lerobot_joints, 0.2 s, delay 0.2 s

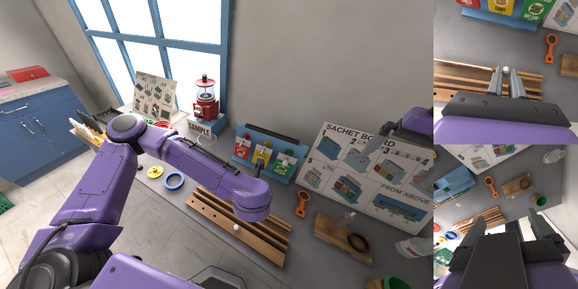R joints 156 52 48 97 82 126 -164, 451 -300 345, 0 0 -100, -46 -89 0, 94. L joints 103 22 83 128 34 100 65, 400 -27 139, 53 -13 -84, -24 -97 0, 18. Torso joints 691. Base. Camera 129 25 608, 69 22 -69, 30 -95 0
{"right_j1.pos": 155.7, "right_j2.pos": 51.9, "right_j3.pos": 48.0, "right_j4.pos": 96.7, "right_j5.pos": 82.1, "right_j6.pos": 126.4, "right_j7.pos": -163.7, "right_grip.pos": 100, "left_j1.pos": 103.2, "left_j2.pos": 22.1, "left_j3.pos": 82.8, "left_j4.pos": 128.0, "left_j5.pos": 34.1, "left_j6.pos": 99.6, "left_j7.pos": 64.7, "left_grip.pos": 19, "t1.pos": 691.1, "forward.pos": 0.0, "left.pos": 0.0, "turn_left.pos": 0.0}

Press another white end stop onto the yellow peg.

{"right_j1.pos": 155.7, "right_j2.pos": 51.9, "right_j3.pos": 48.0, "right_j4.pos": 96.7, "right_j5.pos": 82.1, "right_j6.pos": 126.4, "right_j7.pos": -163.7, "right_grip.pos": 100, "left_j1.pos": 106.1, "left_j2.pos": 24.6, "left_j3.pos": 69.0, "left_j4.pos": 129.2, "left_j5.pos": -2.2, "left_j6.pos": 94.9, "left_j7.pos": 78.5, "left_grip.pos": 0, "t1.pos": 691.1, "forward.pos": 0.2, "left.pos": 0.0, "turn_left.pos": 0.0}
